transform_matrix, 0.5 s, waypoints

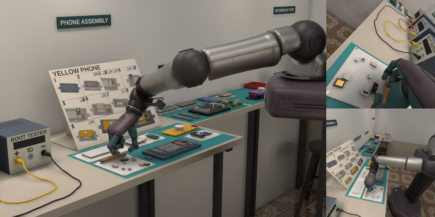R 596 47 19, -1 -1 -100, 55 84 -1, 20, tips 17 23 106, 17 71 108, 6 44 74, -10 40 66, -22 39 59. Camera 58 1382 525, 28 -93 -24, -96 -29 0
matrix: -0.836 0.549 -0.008 0.596 0.549 0.836 -0.006 0.047 0.003 -0.009 -1.000 0.019; gripper: 0.020; thumb: 0.017 0.023 0.106; index: 0.017 0.071 0.108; middle: 0.006 0.044 0.074; ring: -0.010 0.040 0.066; little: -0.022 0.039 0.059

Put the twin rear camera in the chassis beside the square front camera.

matrix: -0.843 0.538 0.002 0.598 0.538 0.843 -0.002 0.050 -0.003 0.000 -1.000 -0.003; thumb: 0.016 0.023 0.107; little: -0.021 0.039 0.059
